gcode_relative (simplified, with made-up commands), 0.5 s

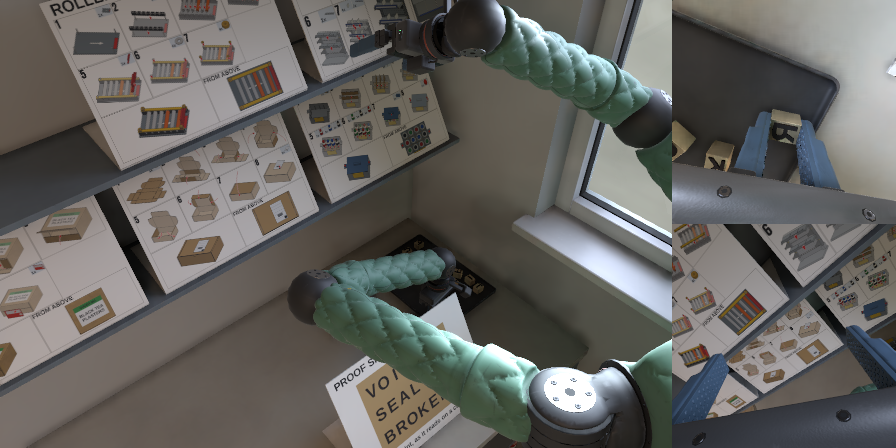R 590 440 945, 69 52 -51, 29 -84 -46, 110. L 737 251 27, 0 0 -100, -63 78 0, 25. Base. Camera -372 644 1442, 74 -8 -67, -15 -99 -5

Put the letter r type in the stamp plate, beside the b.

T2 G91 G1 X3.6 Y12.1 Z45.0 A-0.1 B0.0 C4.9 S0.0
